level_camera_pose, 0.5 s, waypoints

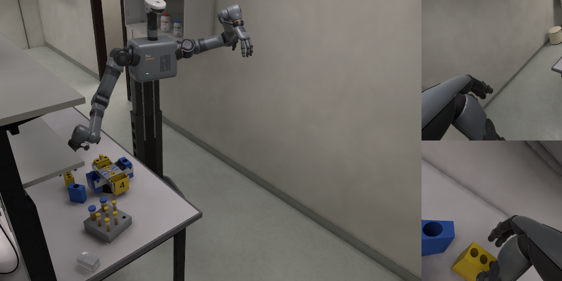R -686 1115 1424, 0 100 0, -83 0 -55, 59, tips 17 9 124, 27 85 125, 6 85 124, -13 41 66. L 199 580 1907, 0 100 0, -52 0 85, 96, tips 17 13 122, 29 -106 123, 6 -107 125, -18 -107 121. Base. Camera 1238, 3 53 85, 100 -6 0
R329779606500600500417500445059t500500500i500500500m500500500r500500500 L550645727500600500448500585096t500500500i500500500m500500500r500500500 B500500500

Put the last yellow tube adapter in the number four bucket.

R329786606500600499417500445035t500509500i499484500m500489500
